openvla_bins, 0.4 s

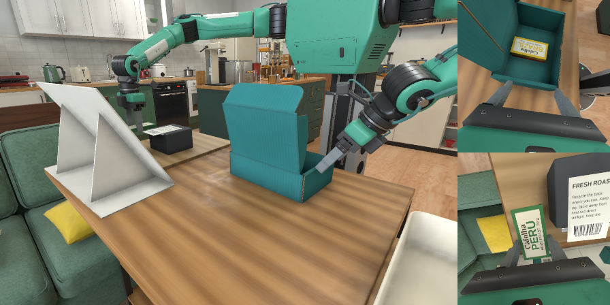R -345 -97 888, 1 94 35, 75 22 -62, 55. L 243 18 570, -39 64 66, 70 -26 67, 90. Base. Camera 303, -2 -94 -35

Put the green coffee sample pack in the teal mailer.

181 104 101 127 131 129 107 128 128 128 128 128 128 209 128 128 128
